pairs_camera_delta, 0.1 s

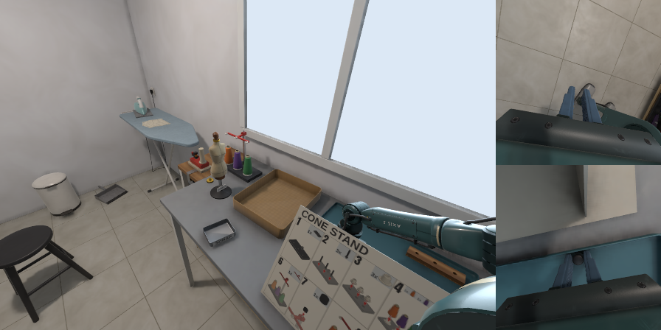R 298 331 675, -12 90 41, -69 -37 62, 21. L -344 917 342, -6 73 68, 66 -48 58, 15. Base. Camera 1450, 0 -86 -51

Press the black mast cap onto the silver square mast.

R: position x=+0 y=+0 z=+0 grip=-21 | base forward=+0 left=+0 turn_left=+0.0
